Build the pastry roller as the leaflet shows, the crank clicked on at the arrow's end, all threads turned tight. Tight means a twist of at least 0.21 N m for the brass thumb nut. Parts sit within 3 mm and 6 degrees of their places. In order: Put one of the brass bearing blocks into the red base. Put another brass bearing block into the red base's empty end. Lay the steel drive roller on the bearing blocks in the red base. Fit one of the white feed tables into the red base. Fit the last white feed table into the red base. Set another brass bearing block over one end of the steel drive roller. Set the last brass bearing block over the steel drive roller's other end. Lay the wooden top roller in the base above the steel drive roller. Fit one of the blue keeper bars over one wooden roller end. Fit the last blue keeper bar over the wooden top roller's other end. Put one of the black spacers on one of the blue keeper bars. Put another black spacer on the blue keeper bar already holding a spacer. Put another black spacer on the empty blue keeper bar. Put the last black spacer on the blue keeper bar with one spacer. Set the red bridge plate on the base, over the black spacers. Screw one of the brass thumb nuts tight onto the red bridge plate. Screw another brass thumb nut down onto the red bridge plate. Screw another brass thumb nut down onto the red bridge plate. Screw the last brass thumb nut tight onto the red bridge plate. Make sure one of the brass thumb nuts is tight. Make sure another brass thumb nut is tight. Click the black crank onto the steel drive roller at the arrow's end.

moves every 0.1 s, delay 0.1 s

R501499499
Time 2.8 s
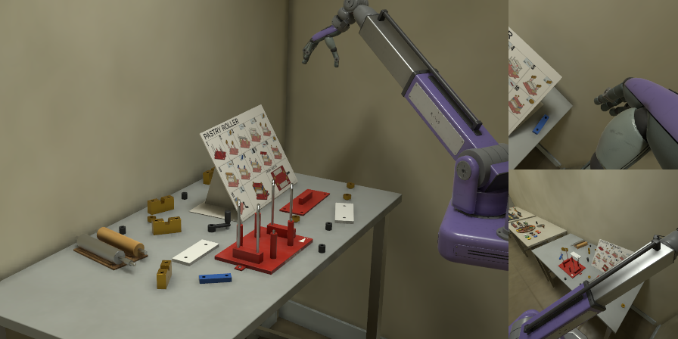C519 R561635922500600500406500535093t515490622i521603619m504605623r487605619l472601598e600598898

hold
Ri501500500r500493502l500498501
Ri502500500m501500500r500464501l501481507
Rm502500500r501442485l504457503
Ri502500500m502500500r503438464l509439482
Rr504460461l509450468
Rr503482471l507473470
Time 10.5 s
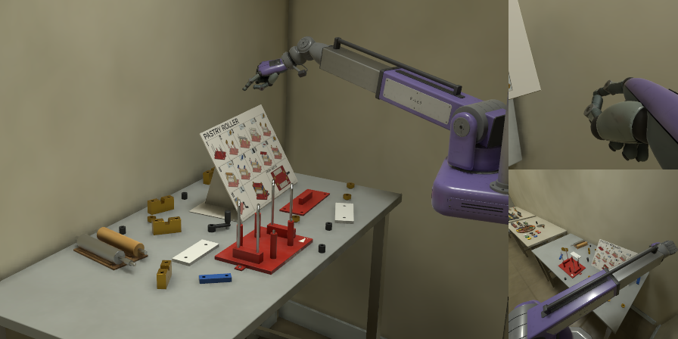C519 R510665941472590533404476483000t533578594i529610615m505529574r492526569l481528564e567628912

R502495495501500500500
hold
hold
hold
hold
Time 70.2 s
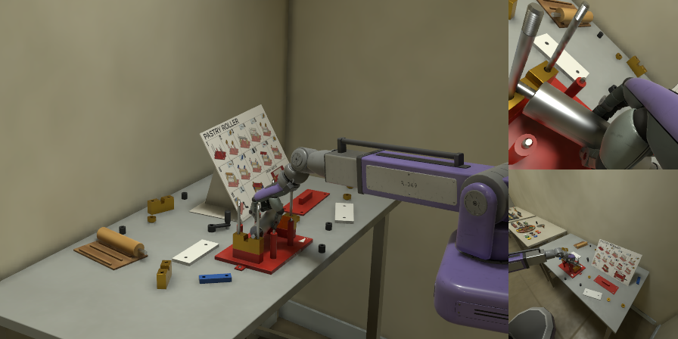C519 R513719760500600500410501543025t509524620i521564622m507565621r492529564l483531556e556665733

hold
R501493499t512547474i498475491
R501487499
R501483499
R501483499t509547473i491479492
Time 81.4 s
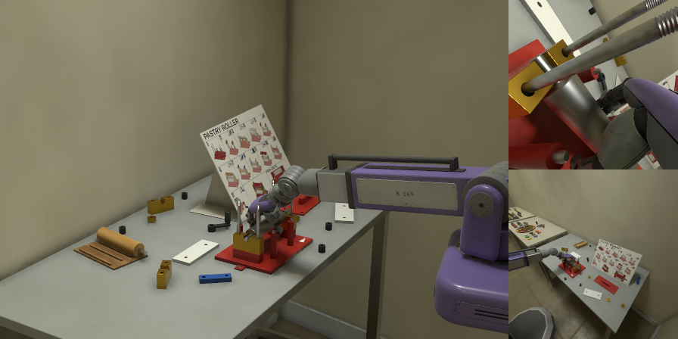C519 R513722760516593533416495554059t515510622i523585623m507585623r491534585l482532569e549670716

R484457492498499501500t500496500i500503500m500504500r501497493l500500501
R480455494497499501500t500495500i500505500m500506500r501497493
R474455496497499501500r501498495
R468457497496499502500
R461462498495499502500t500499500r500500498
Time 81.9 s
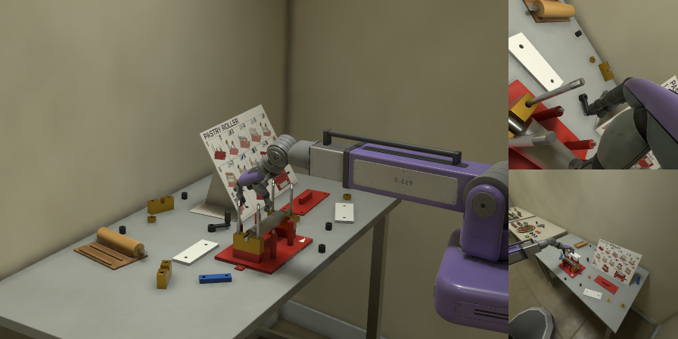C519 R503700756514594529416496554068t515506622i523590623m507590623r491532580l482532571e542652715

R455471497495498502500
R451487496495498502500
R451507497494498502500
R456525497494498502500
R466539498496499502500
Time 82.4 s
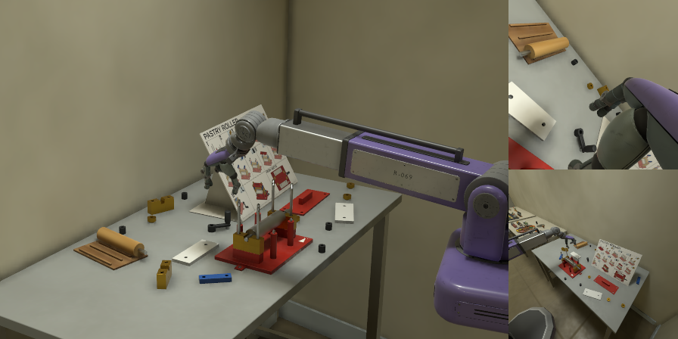C519 R480690754511597521414499551070t515505622i523590623m507590623r492532579l482532571e521642719

R476547498497499502500
R482552499
R488548499498499501500
R493541499499500501500
R497527499
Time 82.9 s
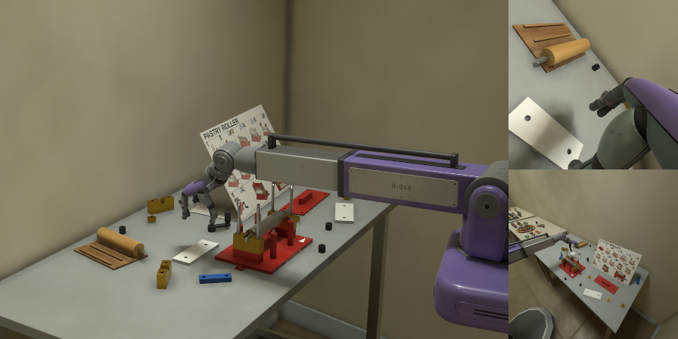C519 R467713753509598516413500550070t515505622i523590623m507590623r492532579l482532571e509661722

R500513500
R501502500
hold
hold
hold
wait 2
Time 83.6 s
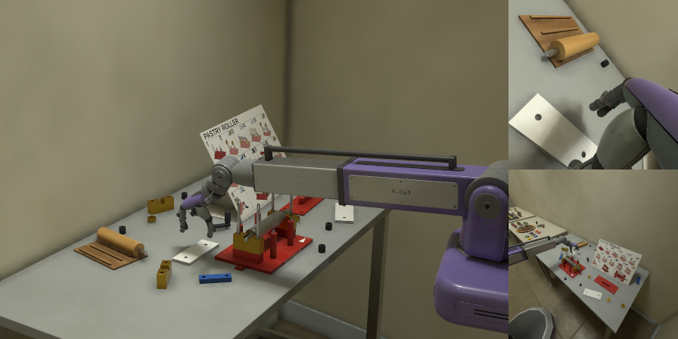C519 R465721753509598515413500550070t515505622i523590623m507590623r492532579l482532571e509668722

R502498501
hold
hold
hold
R499512497
R498525495
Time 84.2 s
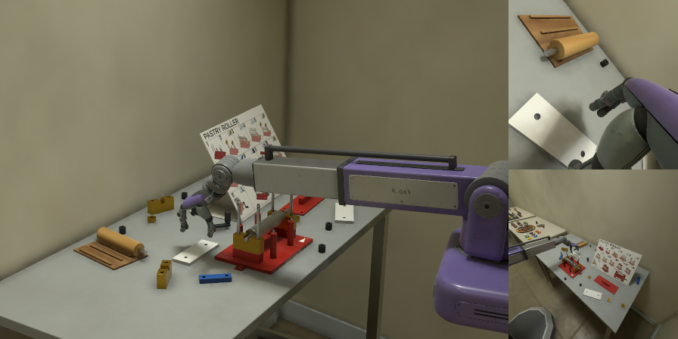C519 R466721753509598515413500550070t515505622i523590623m507590623r492532579l482532571e509667722

R498529495
R499524497
R501519499
R502514501
R502508501
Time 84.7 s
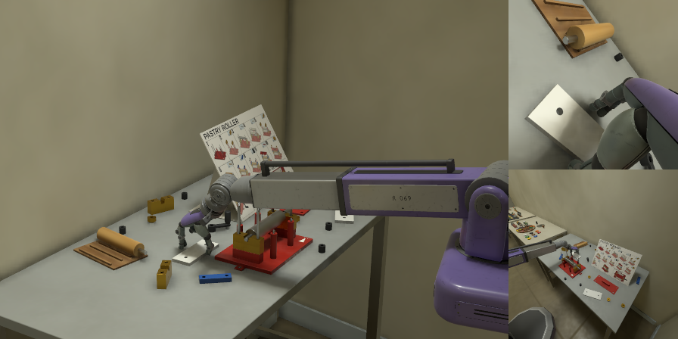C519 R465734752509598515413500550070t515505622i523590623m507590623r492532579l482532571e508678721

hold
hold
Rt500503500i500497500m499496500
Rt500505500i500496500m499495500
Ri500495500m500495500
Ri500494500m500495500
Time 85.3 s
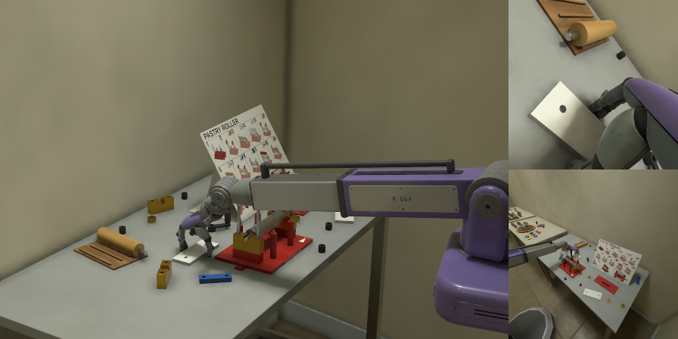C519 R465735752509598515413500550067t514506622i523588623m506588623r492532579l482532571e508680721

Rt501504500i500493500m500495500
Ri500493500m500495500
Rt501504500i501493500m500495500
Rt501504500m500495500
Rt501500500i500498500m500499500
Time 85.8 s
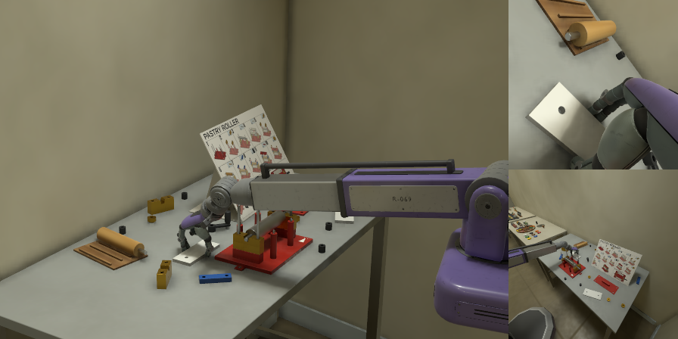C519 R465735752509598515413500550056t514509622i523581623m506581623r492532579l482532571e508680721

Rt501508499i499495500m500496499r500499498l500500499
Rt501517498i499491500m500492498r500499496l501499497
R501501501t502524496i499487499m500488497l502499496
R502492501r500499496l502499496
R505477502t502524495i499485498m499486497r500499496l502500496
R510461504r500499496l501499496
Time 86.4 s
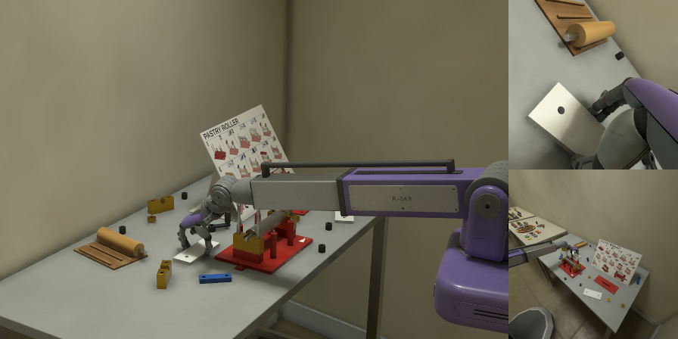C519 R465733752509598515413500550052t515512622i524579623m507580623r492530575l483531566e508679721

R517451506i499486499r500499496l501499496
R523450508m500487497r500499496l501499496
R528451510
R532453512r500499496l500500498
R534454513
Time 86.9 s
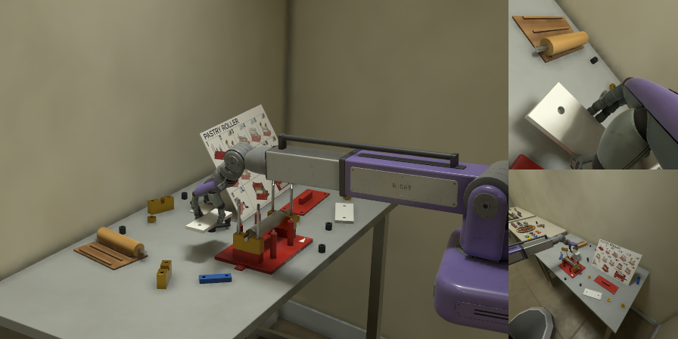C519 R475709756508598515413500550052t515512622i524579623m506579623r492529570l484530560e517660723

R535457513r500499496l500501499
R538458514
R540468515r500500496l500501499
R541485515
R534510512
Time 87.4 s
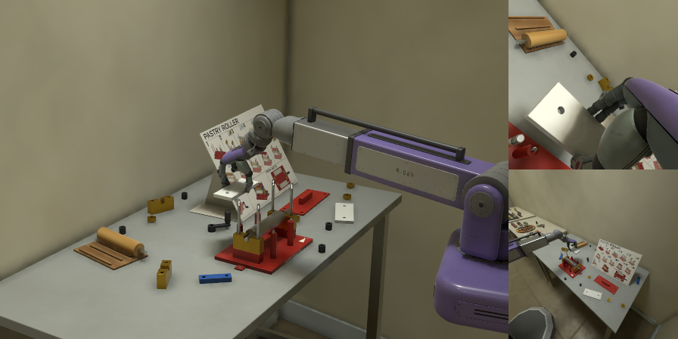C519 R494690763508598515413499550052t515512622i524579623m507579623r492528566l483531558e534642728

R520534507
R508546503
R502542501
R501529500r500501498l501500500
R500512499
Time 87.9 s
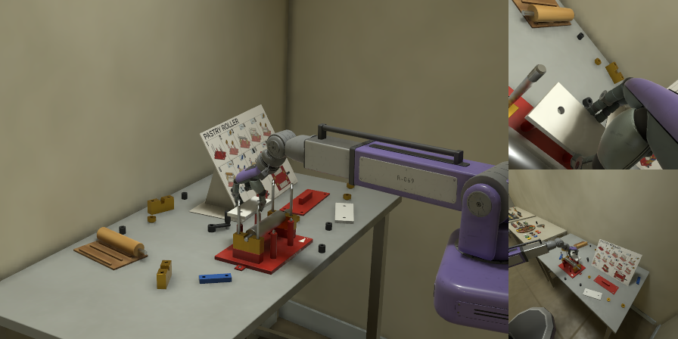C519 R502707766509598515413500550052t515512622i524579623m507579623r492528565l483531557e542655731

hold
hold
hold
R500500500499501500500
R499501500
R500504500
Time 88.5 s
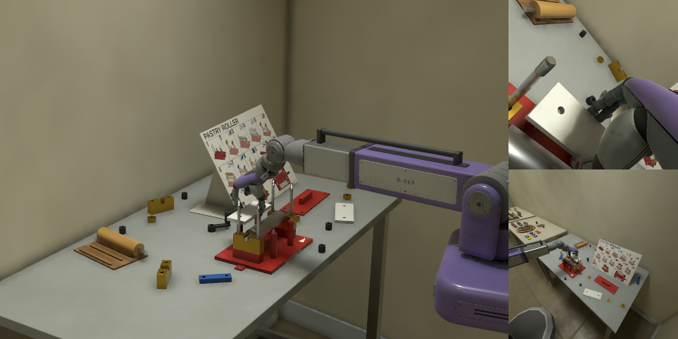C519 R501709766509599514414500551052t515512622i524579623m507579623r492529564l483531557e542658731

R500506500
R501507500
R501506500
R501503500
hold
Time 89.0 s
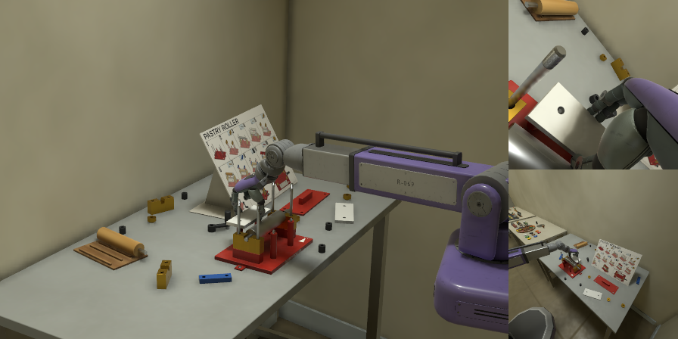C519 R501713766509599514414500551052t515512622i524579623m507579623r492529564l483531557e541660731

hold
R501499500t502518497i499489499m500490498
Rt501506500i500496500m500497500r500500499
Rt500499500i500501500m500501500r500500501
Rr499500500
Rt500499500i500501500m500501500r500500499
Rr500500499
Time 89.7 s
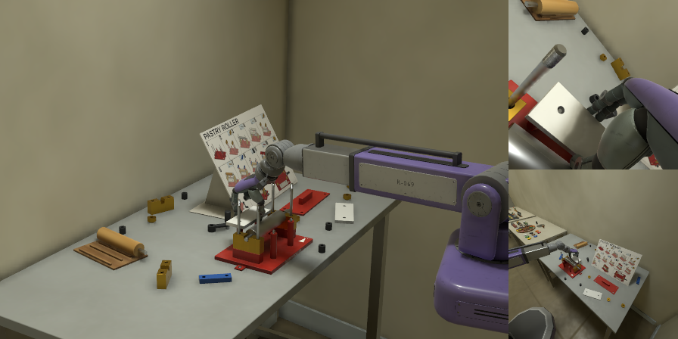C519 R501713766509599514414500551055t515511623i524581623m507581623r492529565l483531557e541661731

Rt500496500i500503500m500502500
Rt500494500i500506500m500506500r500500503l500500502
Rt500494500r499501507l499500505
Rt500494499i499503500m500504500r499501505l499501510
R501497500m499501500r499502509l499501507
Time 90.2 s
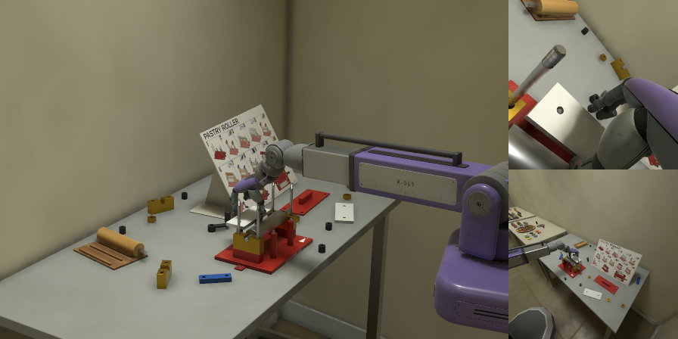C519 R501713766509599514414500551062t515509622i524587623m507586623r492529568l483531559e541661731

R503484500r500501503
R506468502t500493500i500503500m500503500r500501503l500501502
R513458509499498500500t500498500r500501503l500501505
R520456516499497501500t500501501
R526458522499496501500
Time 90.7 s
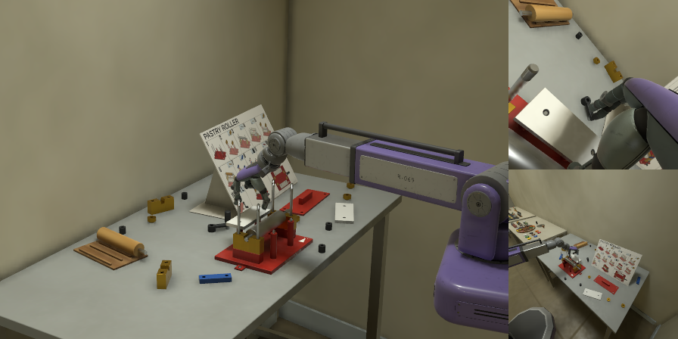C519 R503702767509599514413501550072t515502622i524589623m506589623r492531575l482532567e543652732

R530462526499495501500t500502500
R534468530499494501500l500500501
R537476532499494501500
R540485535498494500500
R541494536498494500500
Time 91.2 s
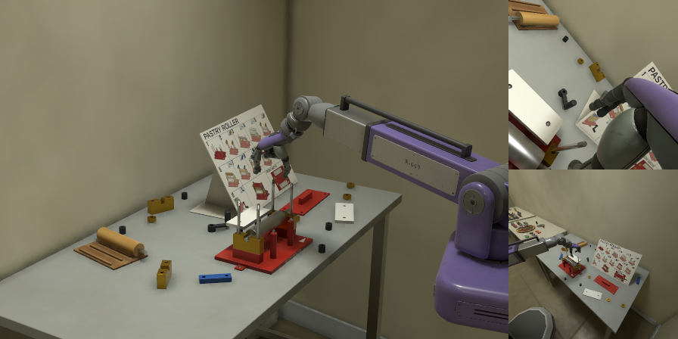C519 R519685781505599513409500542070t515505622i524590623m507590623r492531578l482532570e558637746

R541505536498494501500
R540513534499494501500
R539520534499494500500
R537524532499495500500
R536528532498495500500
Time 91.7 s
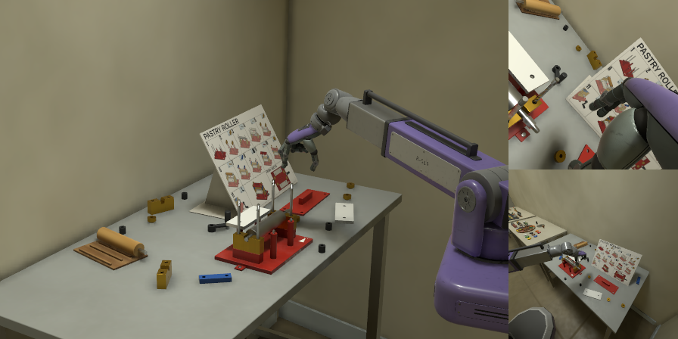C519 R539688799503599510405500531070t515505622i524590623m507590623r492531578l482532570e577640766

R535530530498495500500
R535531530499495500500
R533531529499495500500
R533531529499495500500
R534531529499495500500
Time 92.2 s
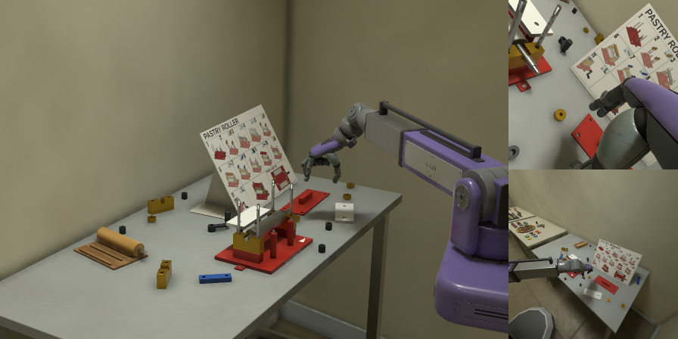C519 R557704814502600508403500522070t515505622i524590623m507590623r492531578l482532570e592653784

R535531529499495500500
R533528529499495500500
R529522525499495500500
R523515520499496500500
R514508511
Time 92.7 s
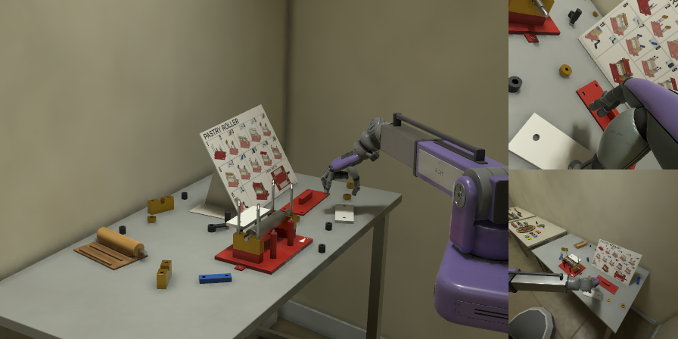C519 R574719829500600506401499513070t515505622i524590623m507590623r492531578l482532570e607666802

hold
R501499499
hold
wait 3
R499499498
hold
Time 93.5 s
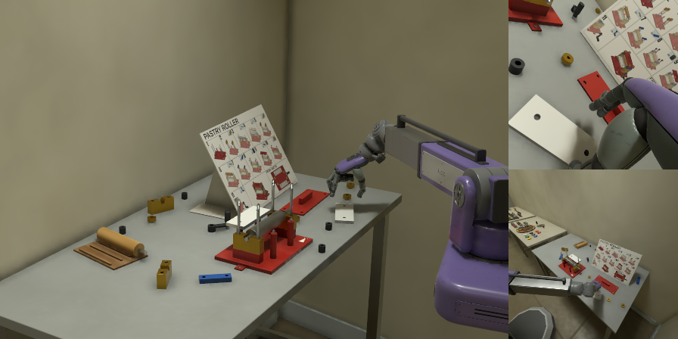C519 R578721832500600505401500512070t515505622i524590623m507590623r492531578l482532570e610668805

R499499499
hold
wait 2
R499511495
R499523491
R499527491
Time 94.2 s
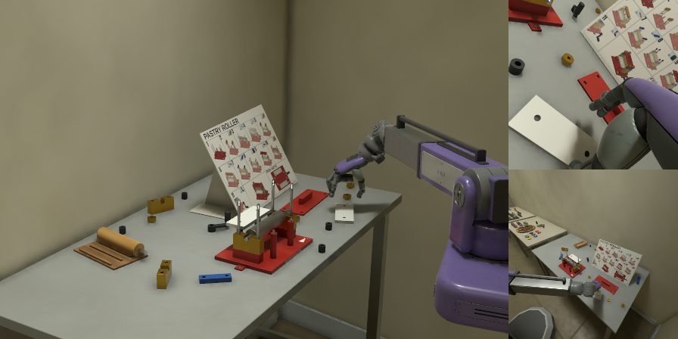C519 R578723832500600505401500512070t515505622i524590623m507590623r492531578l482532570e609670805

R499523494
R500518497
R500515499
R500508499
hold
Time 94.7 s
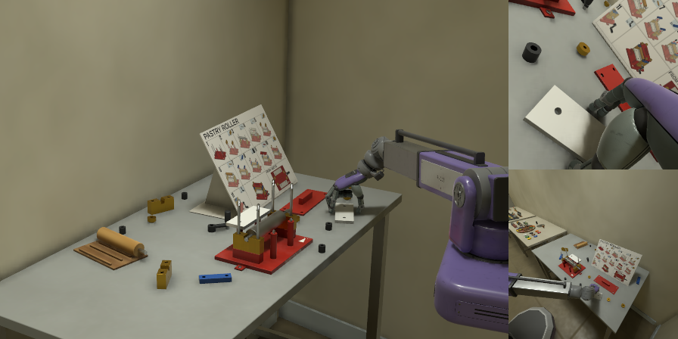C519 R577735829500600505401500512070t515505622i524590623m507590623r492531578l482532570e609680803

hold
R500501499500499500500t501503500i500497500m500497499
Rt501504500i500496500m500495499
Ri500495500m500495500
Rt500504500i500494500m500495500
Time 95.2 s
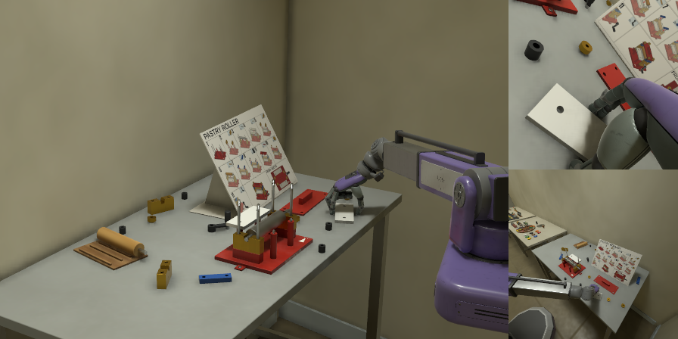C519 R577735829501600505401501511066t515506622i524587623m507587622r492531578l482532570e609680803

Rt500504500i500493500m500495500
Ri500493500m500495500
Rt500504500i500493500m500495500
Rt501504500i500494500m500495500
Rt501500500i500499500m500495500
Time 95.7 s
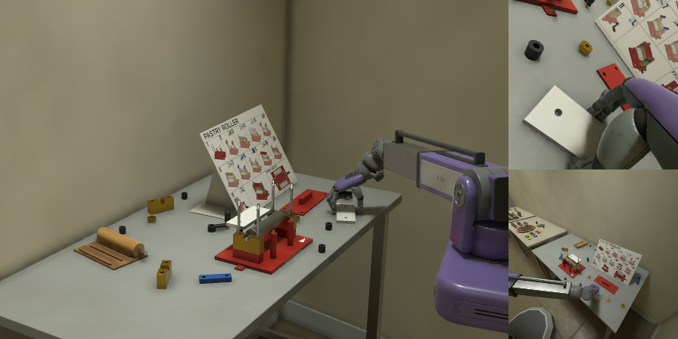C519 R577735829501600505401501511055t514509622i524579623m507580623r492531578l482532570e609680803

R499501500t501505500i500498500m500499500
Rt501514499i499494500m500495499r500499497l501500498
Rt501524496i499489499m499491498r500499496l502499496
R499492498t501525495i499487499m499489497r500499496
R498477497500501501500t501526495i499485498m499487497r500499496l502499496
R496461493t501524495m500486497r500499496l501499496
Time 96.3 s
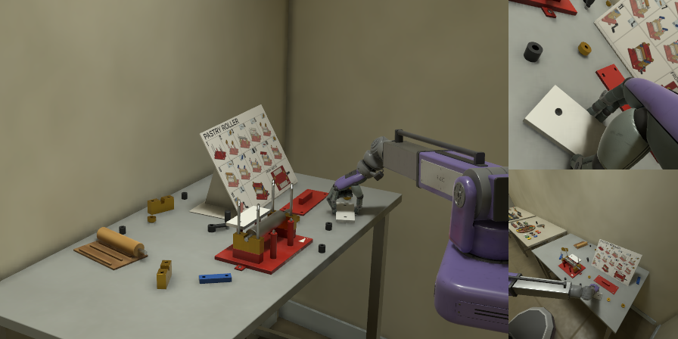C519 R577733829501600505401500511052t515512622i524579623m506579623r492530575l483531566e609679803

R493452488500502500500r500499496
R488451482500503500500r500499496l501499496
R484452476500504500500r500499496l501500496
R481456470500504500500
R478460466500505500500r500499496
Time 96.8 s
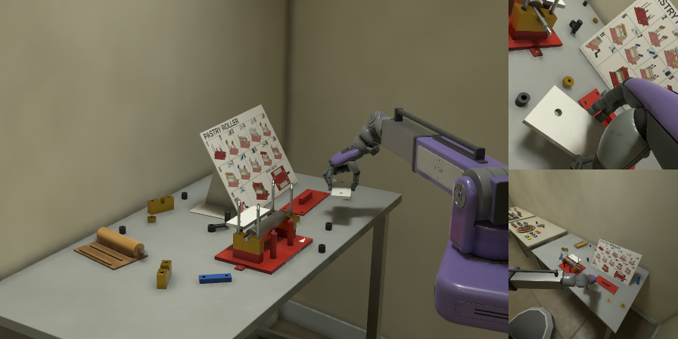C519 R572710821501600505401500516052t514511623i524578623m507579623r492529569l484530560e605660795

R476463464500505501500r500499496l500501498
R475466462500506501500
R474470460500506500500
R473472458499506500500r500500497
R472475457499506500500
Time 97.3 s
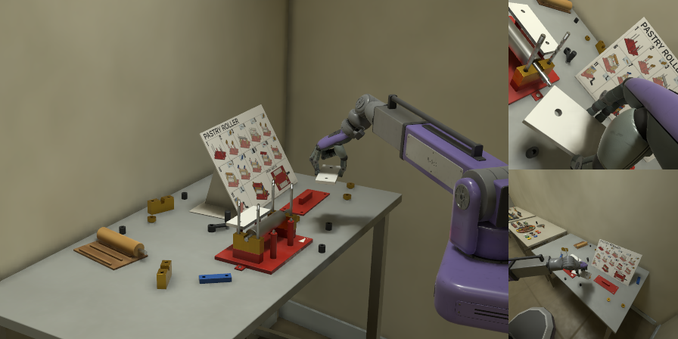C519 R559693802502600505403500526052t514511623i524578623m507579623r492528566l483531557e595644774

R472478456500507500500
R471480456500507500500
R470483455500506501500
R470486455500506501500
R470489454500507500500
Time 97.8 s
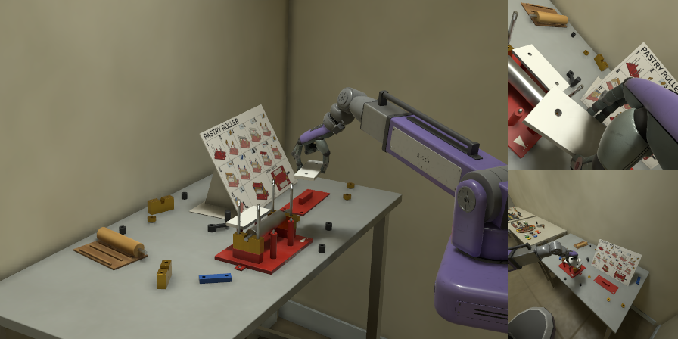C519 R543682780502600505407500537052t514511623i524578623m507579623r492528565l483531557e583636751

R470494454500507500500
R470502454500507501500
R473515458499506501500
R478529465499505500500
R485541477500503500500
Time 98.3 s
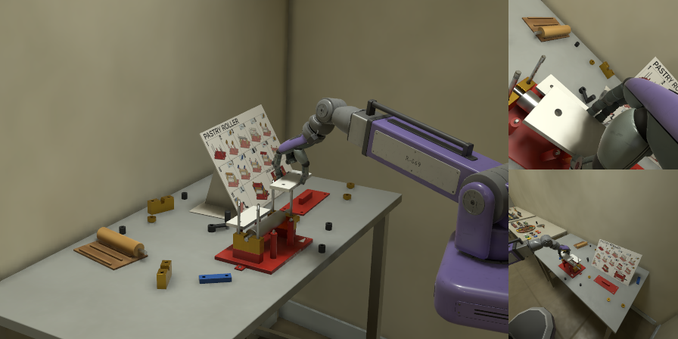C519 R528684757502600505412500548052t514511623i524578623m507579623r492528565l483531557e570636727

R492549487500502500500
R497548494
R499540498t502525494r499501498
R500526499
R501512500
